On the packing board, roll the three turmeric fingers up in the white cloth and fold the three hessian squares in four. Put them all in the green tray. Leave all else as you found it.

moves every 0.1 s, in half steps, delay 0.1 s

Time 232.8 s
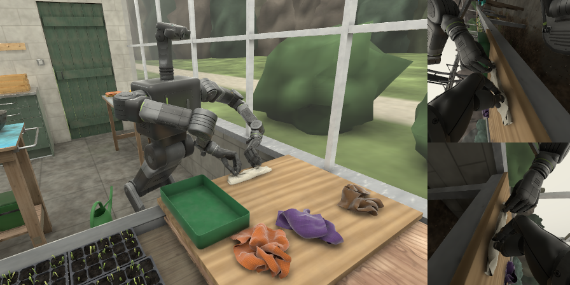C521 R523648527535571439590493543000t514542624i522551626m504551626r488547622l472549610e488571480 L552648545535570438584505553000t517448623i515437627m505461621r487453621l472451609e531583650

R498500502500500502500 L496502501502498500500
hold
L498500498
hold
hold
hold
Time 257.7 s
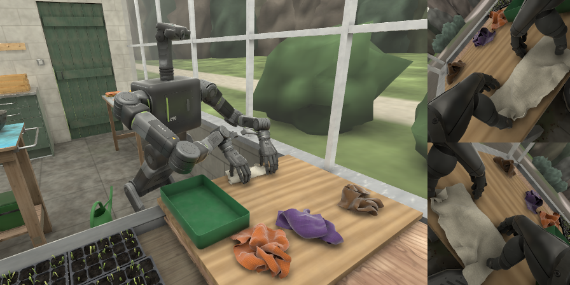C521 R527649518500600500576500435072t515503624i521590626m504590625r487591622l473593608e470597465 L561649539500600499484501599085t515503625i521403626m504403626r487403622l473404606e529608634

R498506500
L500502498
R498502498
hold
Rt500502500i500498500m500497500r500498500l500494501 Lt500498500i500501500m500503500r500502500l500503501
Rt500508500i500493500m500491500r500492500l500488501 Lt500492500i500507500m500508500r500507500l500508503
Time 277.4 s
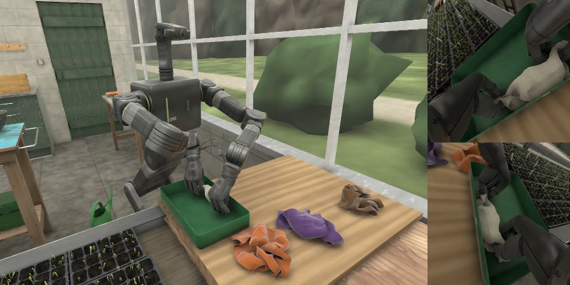C521 R484646489519597512488514402001t516540623i521557624m504556625r488552622l472554609e460569440 L504646456519597512586478546001t516464623i521448625m504448625r487453622l472451609e543586530

R499498496t500493501i500505501m500506500r500508500l499507500 L493500497t499501500i500495500m500494500r500489501l499491501
Rt499487502i500510501m500511500r500513500l501510500 L494500499t499506501i500488500m500488500r500485501l500484501
Rt499487501i500511500m500511500r500509499l500511500 L496498501t499508501i500487500m500489500r500485500l500485500
Ri500507500r500509500l500508500 Lt500506501i500491500l501492499
Rt500496500l500507500 Li500497500l501496499
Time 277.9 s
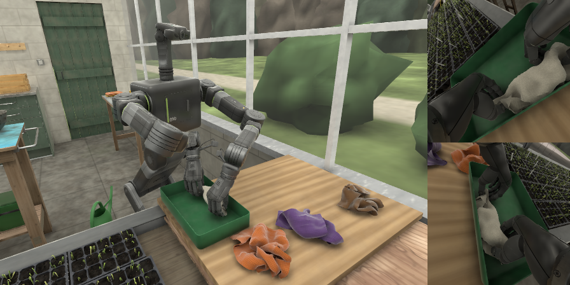C521 R484646488519597512488514402026t515527624i521568625m504568625r488565621l472567609e460569439 L503647455519597512586478546020t515471624i521435625m504436625r487435622l472434609e543586530

hold
hold
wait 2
R498498500t500494500i500506500m500506500r500506500l500506500 L500498500t500505500i500495500m500495501r500495500l500495500
Rt500489500i500511500m500511500r500511500l501510500 L500498498t500508500i500492500m500492501r500492500l500492500
L499498496
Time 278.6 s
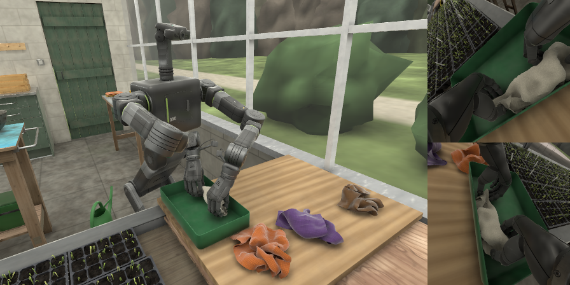C521 R484646488519597512488514402039t515520624i521574625m504574625r487574622l472577609e460568439 L503647455519597512586478546030t515476625i521430625m504430626r487430622l472428609e542586529

Rl500505500 L501498494
R498498500 L502498491
L502498489
R498498500 L502496489
R498496500 L502496491500500500500
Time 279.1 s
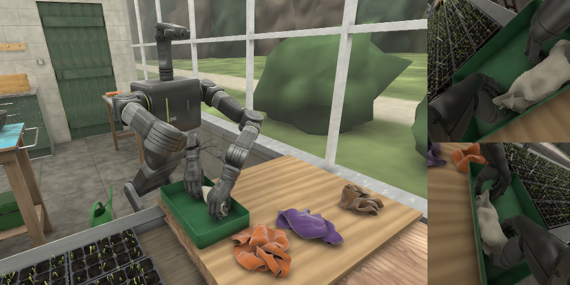C521 R484646487519597512488514402050t515514624i521579625m504580625r487579622l472582609e459568439 L504647452519597512586478546038t515480625i521427625m504427626r487426622l472424609e540585527

R498496500 L502498491
R498496500 L502496491
R498494500 L502494491
R496492503 L502494491
R496492503 L503494493
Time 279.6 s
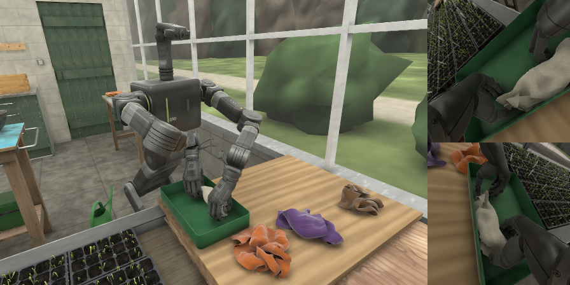C521 R483645487519597512488514402050t515514624i521579625m504580625r487579622l472582609e459568439 L504646449519597512586478546038t515480625i521427625m504427626r487426622l472424609e538585525

R498490502 L503492493
R498490500 L505492493
R498490500 L505490493
R498490502 L503490493
R498490502 L501490496
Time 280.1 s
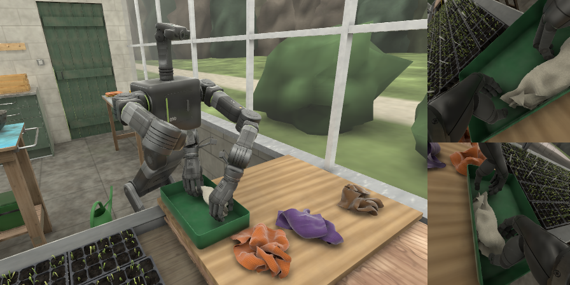C521 R483643487519597512488514402050t515514624i521579625m504580625r487579622l472582609e459566438 L506644447519597512586478546038t515480625i521427625m504427626r487426622l472424609e537584523

R498488500 L502488500
R500488500 L500486500
R500488502 L500486500
R500488502 L500486500
R500488500 L500486502e504486497
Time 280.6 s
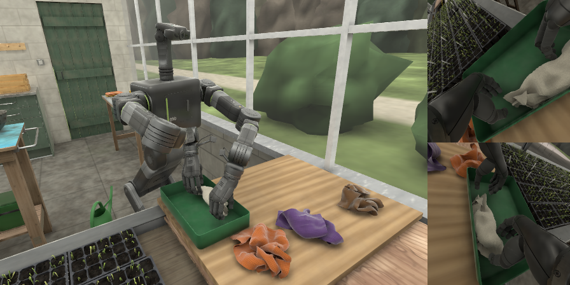C521 R483640487519597512488514402050t515514624i521579625m504580625r487579622l472582609e458565438 L506642446519597512586478546038t515480625i521427625m504427626r487426622l472424609e537582523

R500488500 L500486502
R500488502 L502486502
R502488502 L500486502
R502488500 L500486500
R500488500 L500488500
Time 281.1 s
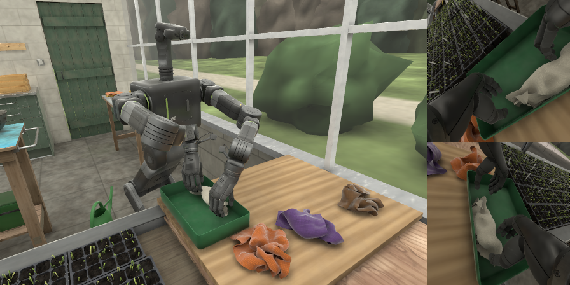C521 R483638486519597512488514402050t515514624i521579625m504580625r487579622l472582609e458562437 L506638446519597512586478546038t515480625i521427625m504427626r487426622l472424609e538579523

R500488502e502484500 L500488502
R500490502e504480501 L500486502
R500490500e502482500 L500486502
R500488500e502482502 L500486500
R502488500e502478500 L500486500
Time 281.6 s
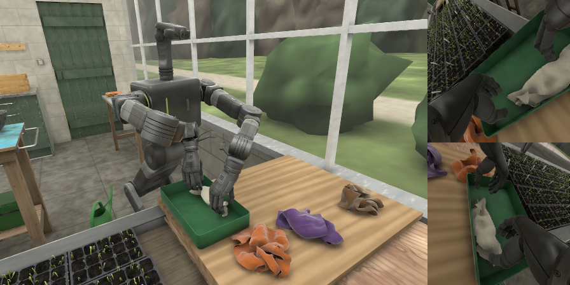C521 R483635486519597512488514402050t515514624i521579625m504580625r487579622l472582609e458558437 L506636445519597512586478546038t515480625i521427625m504427626r487426622l472424609e538578522

R502490502e502482502 L500488500
Re502492502
hold
hold
R500496500500500502500 L503496504t500499500i500501500r500501500
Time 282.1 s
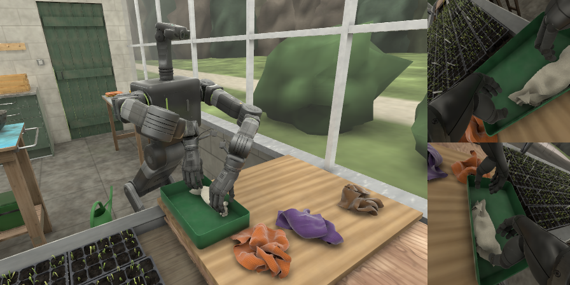C521 R483634486519597512488514402050t515514624i521579625m504580625r487579622l472582609e459556438 L506634445519597512586478546038t515480625i521427625m504427626r487426622l472424609e538577522

R504490497499496504500 L512488508498494502500t500501500i500499500m500499500r500499500l500499500e516492511
R511482492497488507500 L523478514495488505500e536488526
R517472484496480513500 L539464523492482510500l500499500
R522464477495474517500 L550456529490476512500
R524464475495472517500 L557454530489474514500
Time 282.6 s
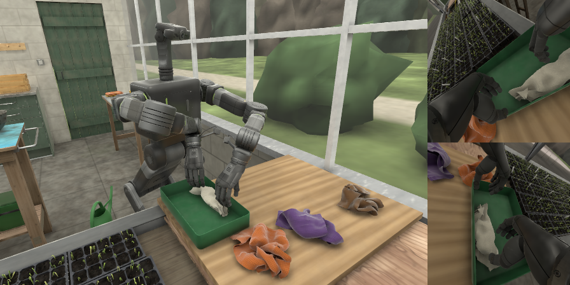C521 R486629482508599511501511401050t515514624i521579625m504580625r487579622l472582609e457548437 L514628449512599509580486558039t515480625i521426625m503426626r487425622l472423609e549575531

R526468475495474515500 L559460529489476514500
R524474477494474509500 L563470529486476511500
R524478477492474502500 L569480527483474509500
R524484477493474497500 L570490525482474510500e537510574
R524486475493474495500 L572496525482474510500
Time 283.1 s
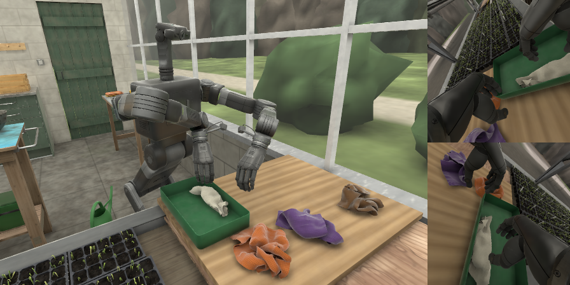C521 R493623475500600506524506403050t515514624i521579625m504580625r487579622l472582609e452540435 L531621456500600495565504576039t515480625i521426625m503426626r487425622l472423609e561577551

R524488475493476495500 L576498526479476508500
R524490475491476496500 L576500524479476508500
R526490475491474496500 L576500524481474508500
R528490474493476495500 L574500524482474510500
R526490475493476495500 L572498525479476508500
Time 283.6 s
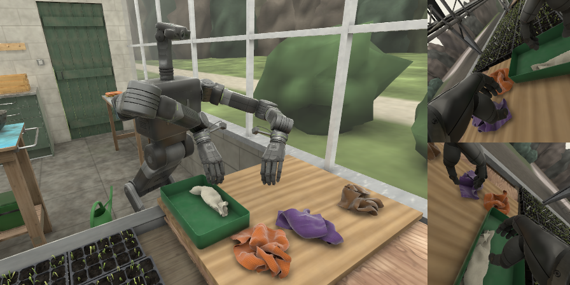C521 R501620468503600499547498412050t515514624i521579625m504580625r487579622l472582609e447536434 L552621462495597476544524587039t515480625i521426625m503426626r487425622l472423609e565583570

R526490475493476493500 L574498524479476508500
R523490473493476493500e476486494 L574500524481474508500e500512553
R523490473493474495500 L574500524481474508500e499512547
R526490475493474495500 L574498522479476508500e494518542
R525490473493476495500 L574500522480474510500e491522538
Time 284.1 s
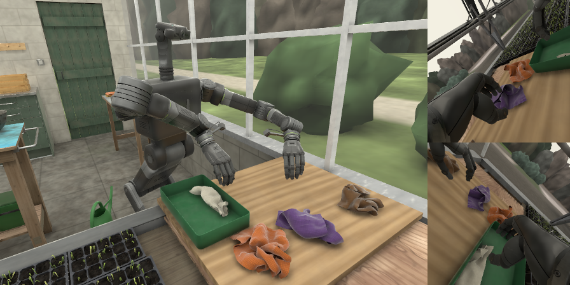C521 R508618460508599493566490426050t515514624i521579625m504580625r487579622l472582609e441533432 L573621468496590457520543588039t515480625i521426625m503426626r487425622l472423609e565588584

R525490473493476495500 L574500524479474508500e490522533
R524490475493476493500 L568502523481476508500
R517492480495482495500 L554500518485480505500
R509494486497488496500 L533498510491488504500
R505496493 L513498504
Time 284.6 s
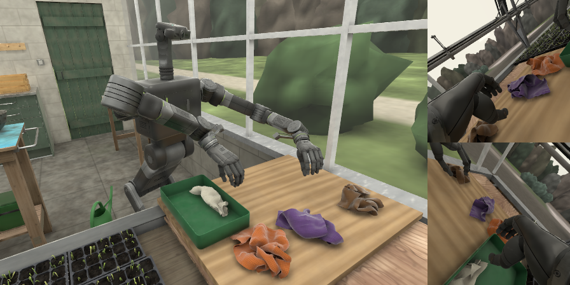C521 R514616454513599490578483440050t515514624i521579625m504580625r487579622l472582609e436532430 L590621472500582443500557582039t515480625i521426625m503426626r487425622l472423609e562593591

L502498502498498500500
R498498500500500500500
R496498503
hold
hold
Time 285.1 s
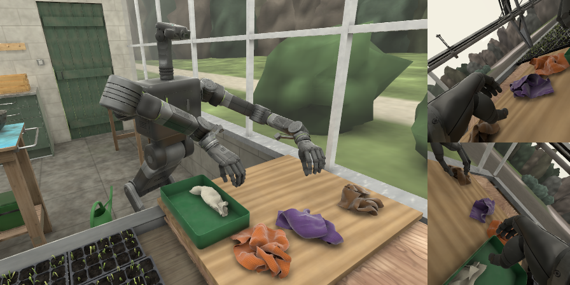C521 R515616454513599490579483441050t515514624i521579625m504580625r487579622l472582609e436533430 L590621473500582442499558582039t515480625i521426625m503426626r487425622l472423609e562594591

L495496497
R496500499
hold
L496498499
hold
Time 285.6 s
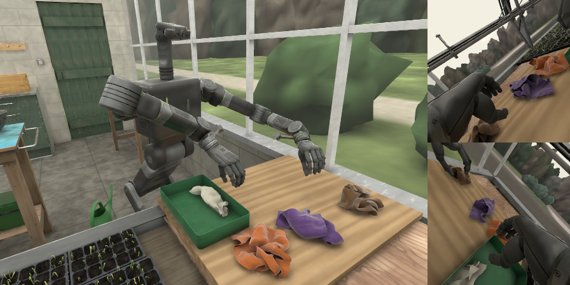C521 R514616454513599490579483441050t515514624i521579625m504580625r487579622l472582609e435533430 L590621472500582442499558582039t515480625i521426625m503426626r487425622l472423609e562593591

hold
L496502489498500498500t500494500i500505500m501506500r500506500l500506500
L493506475494500499500
L490514459492498500500t500495500i500505500m500505499r500505500l500505500
L485518446488498500500t500497499i500502500
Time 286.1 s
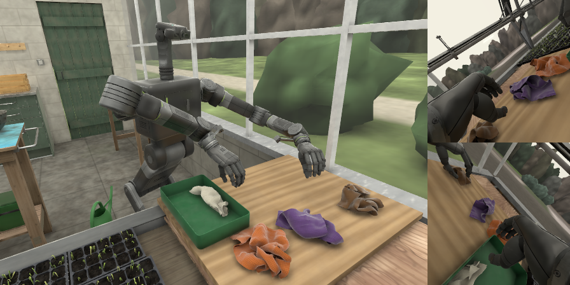C521 R514616454513599490579483440050t515514624i521579625m504580625r487579622l472582609e435533430 L589623467501580439499561580029t515475625i521431625m504432626r487431622l472429609e560597586

L484518440485498499500t501493498i500504499m500503499
L487520441485498499500t500499500i500501500m500501500
L487518441485498499500t500496500i500502500m500501500
L487518441487498498500t499503501i500499501m500499501
L487518443487498498500m500499500
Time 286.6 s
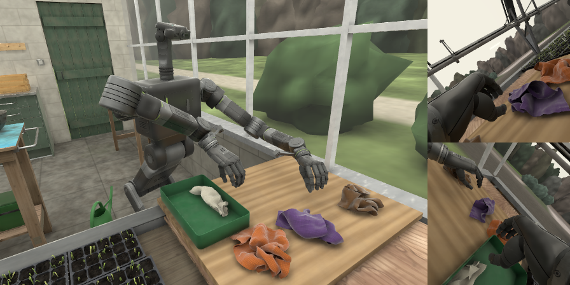C521 R514616454513599490579483440050t515514624i521579625m504580625r487579622l472582609e435533430 L586628450502571430499570571022t515471624i521433625m504433625r487432622l472430609e551608569

L487520445485498499500
L489522453488498500500
L492524467492498500500
L495526483
L497528494
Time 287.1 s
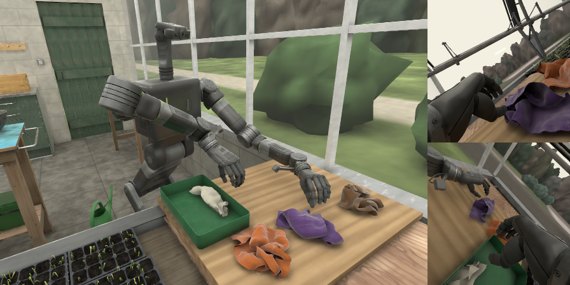C521 R514616454513599490579483440050t515514624i521579625m504580625r487579622l472582609e435533430 L584635438503564424498576564026t515473624i521432626m504433625r487432622l472430609e541612554

L499526496
L501522494
L500514490
L499508484
L500500480
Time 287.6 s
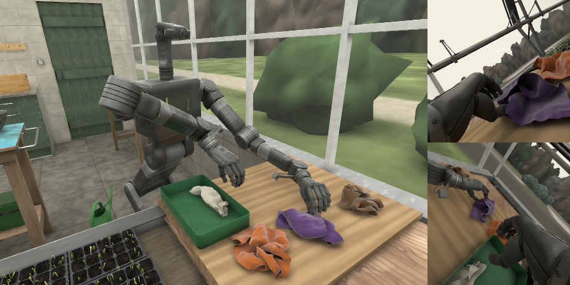C521 R514616454513599490579483440050t515514624i521579625m504580625r487579622l472582609e435533430 L584641436503564424498577564026t515473624i521432626m504433625r487432622l472430609e539610547

L500496480
L499496486
L498498492
hold
hold
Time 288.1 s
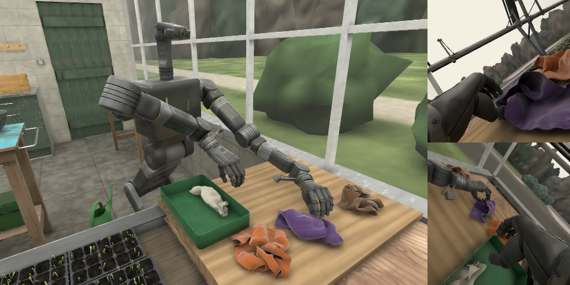C521 R514616454514599490579483440050t515514624i521579625m504580625r487579622l472582609e435533430 L584641432503564424498576564026t515473624i521432626m504433625r487432622l472430609e538605541

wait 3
L501498504
hold
L501496504
hold
hold
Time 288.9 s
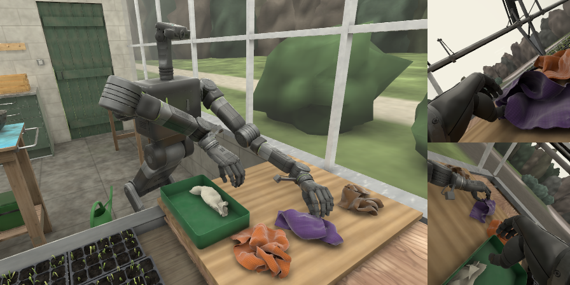C521 R514616454514599490579483440050t515514624i521579625m504580625r487579622l472582609e435533430 L584641432503564424498576564026t515473624i521432626m504433625r487432622l472430609e539605541

L497498496
L498498492
hold
hold
hold
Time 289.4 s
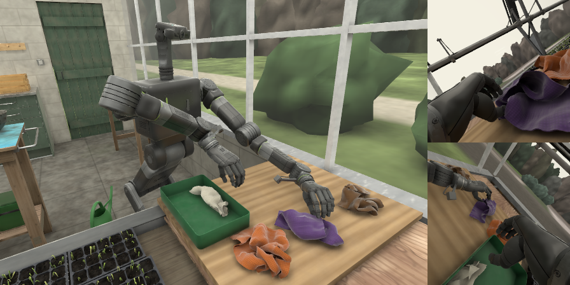C521 R514616454514599490579483440050t515514624i521579625m504580625r487579622l472582609e435533430 L584641431503564424498576564026t515473624i521432626m504433625r487432622l472430609e539603539

hold
Lt500496500i500506499m500503500r500505500l500504500
Lt500495500i500507499m500504500r500506500l500505500
Lt500495500i500506500m500504500r500506500l500505500
Lt500496500i500504500m500504500r500506500l500505500
Lt500496500i500505500m500504500r500506500l500505500
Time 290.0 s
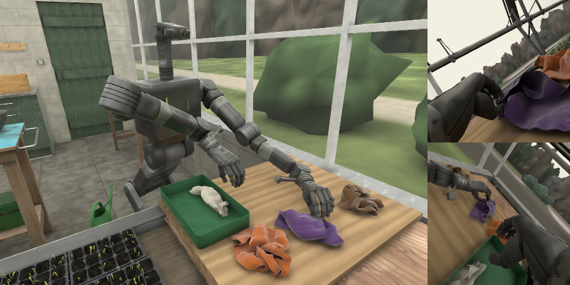C521 R514616454514599490579483440050t515514624i521579625m504580625r487579622l472582609e435533430 L584641431503565424498576564015t515468624i521440625m504437625r487439622l472436609e539603539

Lt500496500i500505500m500504500r500506499l500505500
Lt500495500i500505500m500505500r500506499l500505500
Lt500495500i500505500m500505500r500506500l501505500
Lt500495500i500506500m500505500r500505500l501505500
Lt500495500i500506499m500505500r501505500l500505500
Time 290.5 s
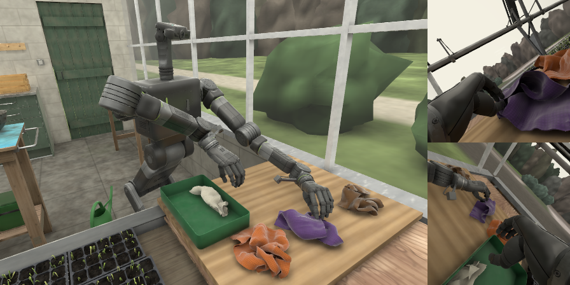C521 R514616454514599490579483440050t515514624i521579625m504580625r487579622l472582609e435533430 L584641431503564424498576564001t515462625i521447626m504445625r487448622l473444609e539603539

Lt500495500i500507498m500505500r501505500l500505500
Lt500492499m500505500r500503500l500505500
Lt500497499m500506500
Lt500493498i499503499m500502499
Lt501488496i499506498m500503498l500501500
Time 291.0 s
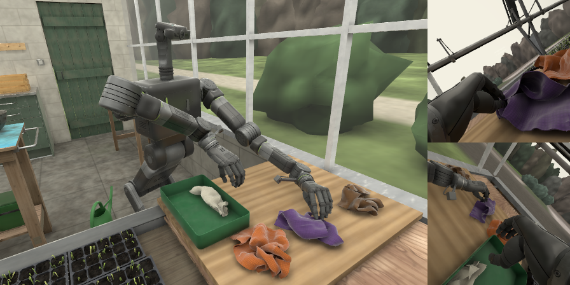C521 R514616454514599490579483440050t515514624i521579625m504580625r487579622l472582609e435533430 L584641431503564424498576564000t515462626i522449626m504449627r487453622l472450609e539603539

Lt501485495i499507497m501503497
hold
hold
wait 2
L499480504
L498462509
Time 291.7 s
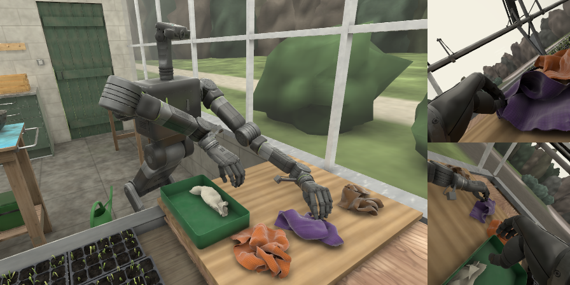C521 R514616454514599490579483440050t515514624i521579625m504580625r487579622l472582609e435533430 L584641431503565424498576564000t515460625i522447626m504448626r487453622l472451609e539604540

L497444515500498500500e522530559
L495430517e531518563
L494424520498498500500e535502556
L494424520498498500500
L492424522500498502500
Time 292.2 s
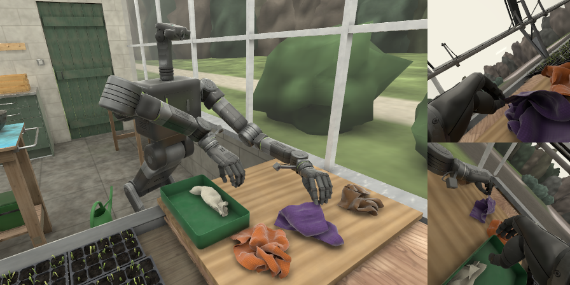C521 R514616454514599490579483440050t515514624i521579625m504580625r487579622l472582609e435533430 L584624435505564424497576564000t515460625i522447626m504448626r487453622l472451609e547607556

L491426526500496502500
L492428530498496500500
L490432533496496501500
L490442533498496500500
L491458526498496500500
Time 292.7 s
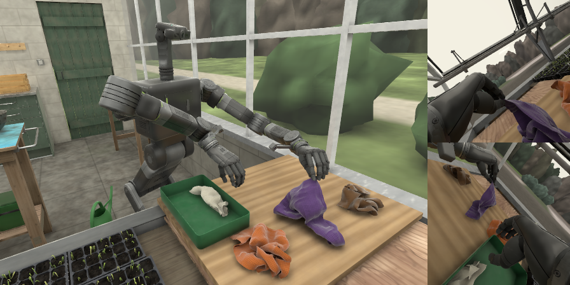C521 R514616454513599490579483440050t515514624i521579625m504580625r487579622l472582609e435533430 L582606442508564423494577563000t515460625i522447626m504448626r487453622l472451609e561594571

L490462522
L487456527498498500500
L489446537498496500500
L490442545500494500500
L487444547500494500500
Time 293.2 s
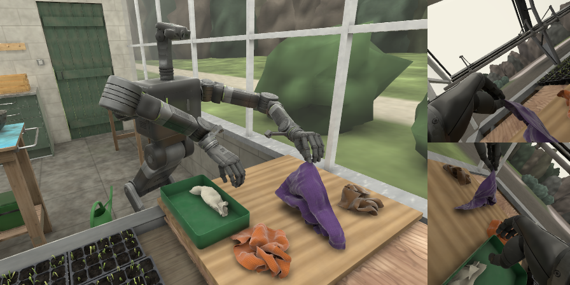C521 R514616454513599490579483440050t515514624i521579625m504580625r487579622l472582609e435533430 L580594450510562422492579561000t515460625i522447626m504448626r487453622l472451609e570567580

L485442550500494500500
L484446552500494500500
L482448554498494500500
L480454555498494498500
L481456559498492498500
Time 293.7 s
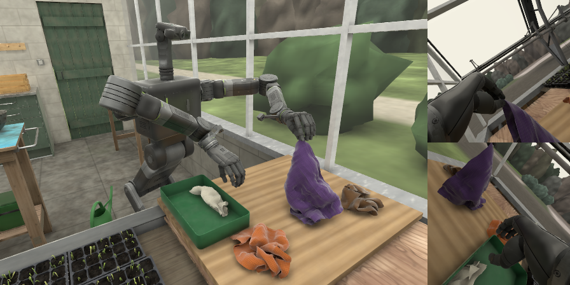C521 R514616454513599490579483440050t515514624i521579625m504580625r487579622l472582609e435533430 L576579464516561422488579559000t515460625i522447626m504448626r487453622l472451609e570550594

L479458561498490498500
L478460563496490499500
L477460561496492499500
L482466554498492498500
L485474540498494500500
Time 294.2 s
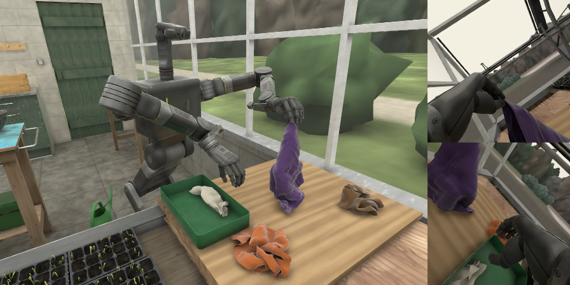C521 R514616454513599490579483441050t515514624i521579625m504580625r487579622l472582609e435533430 L571568481523558422484582555000t515460625i522447626m504448626r487453622l472451609e566544609

L490484524
hold
hold
L498498498
hold
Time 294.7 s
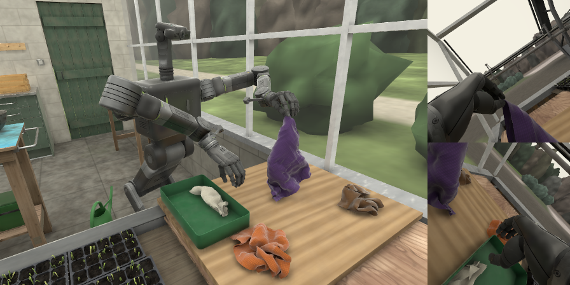C521 R514616454513599490579483440050t515514624i521579625m504580625r487579622l472582609e435533430 L570566485525557422482582555000t515460625i522447626m504448626r487453622l472451609e565544613

L496496501
L496496501500498498500
hold
L496498501500500500500
hold
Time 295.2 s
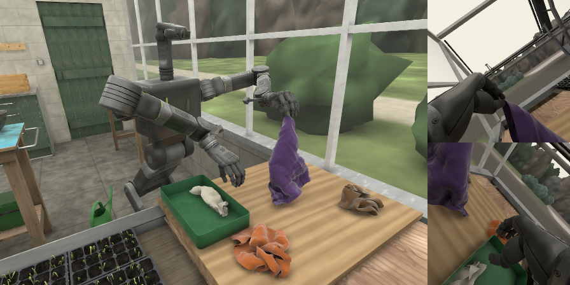C521 R514616454513599490579483440050t515514624i521579625m504580625r487579622l472582609e435533430 L570566485525557422482582554000t515460625i522447626m504448626r487453622l472451609e565544612

hold
hold
hold
hold
hold
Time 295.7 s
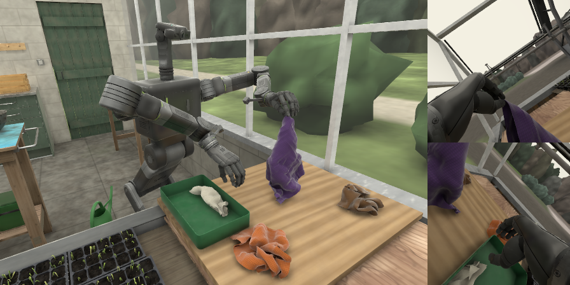C521 R514616454513599490579483440050t515514624i521579625m504580625r487579622l472582609e435533430 L570566486525557422482582554000t515460625i522447626m504448626r487453622l472451609e565544613

hold
hold
hold
hold
hold
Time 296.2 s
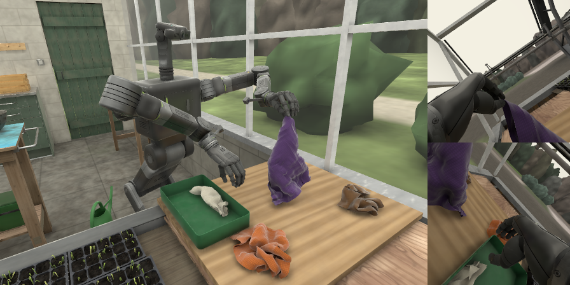C521 R514616454513599490579483440050t515514624i521579625m504580625r487579622l472582609e435533430 L570566486525557422482582554000t515460625i522447626m504448626r487453622l472451609e565544613

hold
hold
hold
hold
hold
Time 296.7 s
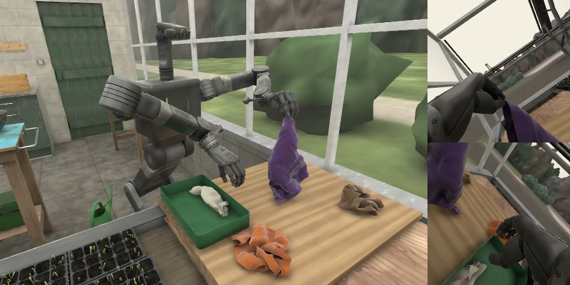C521 R514616454513599490579483440050t515514624i521579625m504580625r487579622l472582609e435533430 L570566486525557422482582554000t515460625i522447626m504448626r487453622l472451609e565544613

hold
hold
hold
hold
hold
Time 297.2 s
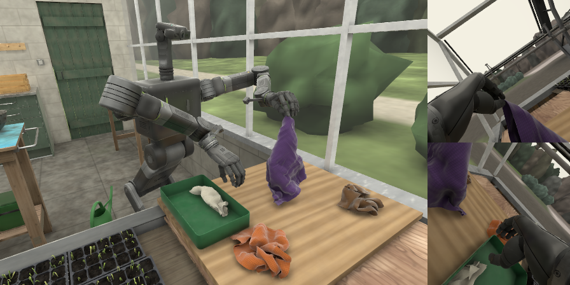C521 R514616454513599490579483440050t515514624i521579625m504580625r487579622l472582609e435533430 L570566486525557422482582554000t515460625i522447626m504448626r487453622l472451609e565544613

hold
hold
hold
hold
hold
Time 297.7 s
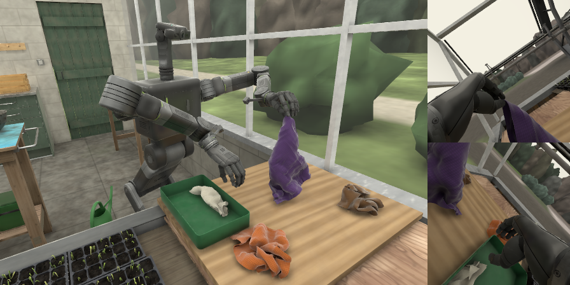C521 R514616454513599490579483440050t515514624i521579625m504580625r487579622l472582609e435533430 L570566486525557422482582554000t515460625i522447626m504448626r487453622l472451609e565544613

hold
hold
hold
hold
hold
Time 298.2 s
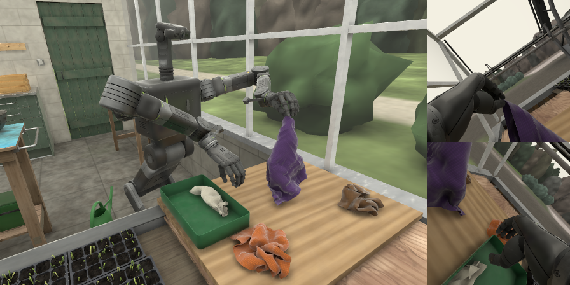C521 R514616454513599490579483440050t515514624i521579625m504580625r487579622l472582609e435533430 L570566486525557422482582554000t515460625i522447626m504448626r487453622l472451609e565544613

hold
hold
hold
hold
hold
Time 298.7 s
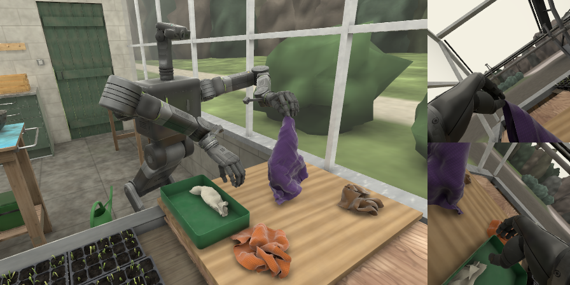C521 R514616454513599490579483440050t515514624i521579625m504580625r487579622l472582609e435533430 L570566486525557422482582554000t515460625i522447626m504448626r487453622l472451609e565544613

hold
hold
hold
hold
hold
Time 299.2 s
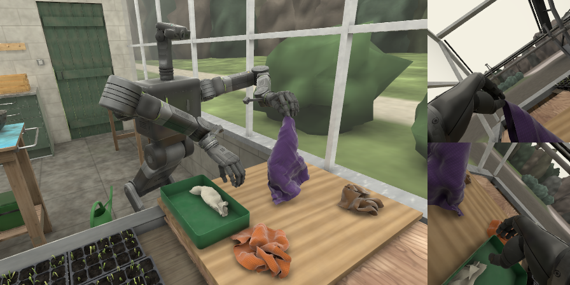C521 R514616454513599490579483440050t515514624i521579625m504580625r487579622l472582609e435533430 L570566486525557422482582554000t515460625i522447626m504448626r487453622l472451609e565544613

hold
hold
hold
hold
hold
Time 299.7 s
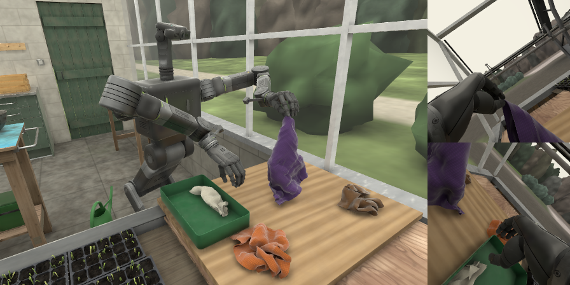C521 R514616454513599490579483440050t515514624i521579625m504580625r487579622l472582609e435533430 L570566486525557422482582554000t515460625i522447626m504448626r487453622l472451609e565544613

hold
hold
hold
hold
hold
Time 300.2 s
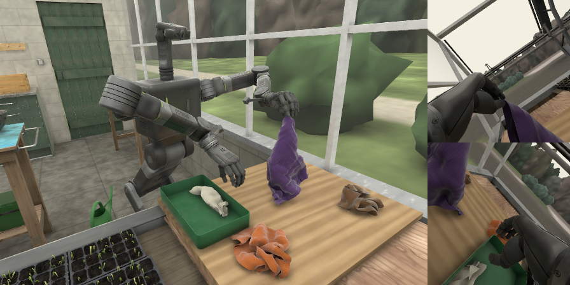C521 R514616454513599490579483440050t515514624i521579625m504580625r487579622l472582609e435533430 L570566486525557422482582554000t515460625i522447626m504448626r487453622l472451609e565544613

hold
hold
hold
hold
hold
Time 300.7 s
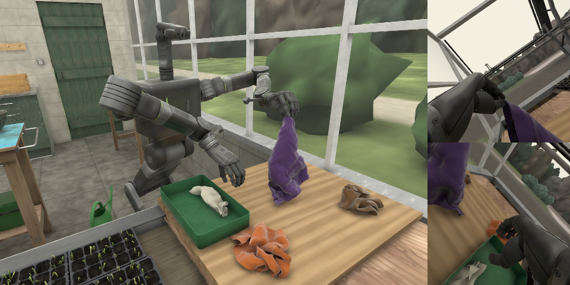C521 R514616454513599490579483440050t515514624i521579625m504580625r487579622l472582609e435533430 L570566486525557422482582554000t515460625i522447626m504448626r487453622l472451609e565544613

hold
hold
hold
hold
hold
